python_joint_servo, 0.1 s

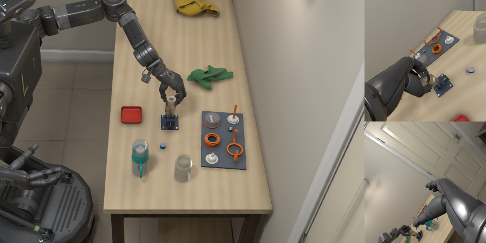R joints -4 35 77 131 98 -75 76, 295 -435 1181, 64 77 7, 77 -64 -3, 96, tips 15 -12 123, 21 106 124, 4 106 125, -13 107 122, -28 104 102. L joints 103 27 -97 88 65 -70 66, 598 81 979, 0 0 -100, -100 2 0, 28, tips 15 -25 124, 21 -69 125, 4 -68 125, -13 -63 121, -27 -65 109. Torso joints 260. Base. Camera 719 -1328 2356, -3 69 -73, 99 12 7
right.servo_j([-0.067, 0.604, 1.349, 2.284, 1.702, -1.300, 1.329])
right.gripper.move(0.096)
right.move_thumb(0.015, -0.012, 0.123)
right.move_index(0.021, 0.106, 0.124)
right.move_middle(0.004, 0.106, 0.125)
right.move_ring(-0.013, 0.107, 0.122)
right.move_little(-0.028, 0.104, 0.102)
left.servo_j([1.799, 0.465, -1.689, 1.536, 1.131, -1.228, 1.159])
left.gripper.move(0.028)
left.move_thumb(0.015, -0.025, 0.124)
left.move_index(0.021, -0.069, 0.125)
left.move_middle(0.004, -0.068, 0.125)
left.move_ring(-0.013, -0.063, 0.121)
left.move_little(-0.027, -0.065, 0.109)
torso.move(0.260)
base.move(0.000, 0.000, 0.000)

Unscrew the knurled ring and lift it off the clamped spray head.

right.servo_j([-0.067, 0.608, 1.351, 2.284, 1.703, -1.300, 1.332])
left.servo_j([1.815, 0.304, -1.713, 1.416, 1.106, -1.550, 1.647])
left.gripper.move(0.013)
left.move_thumb(0.018, -0.047, 0.118)
left.move_index(0.020, -0.055, 0.122)
left.move_middle(0.005, -0.062, 0.123)
torso.move(0.259)
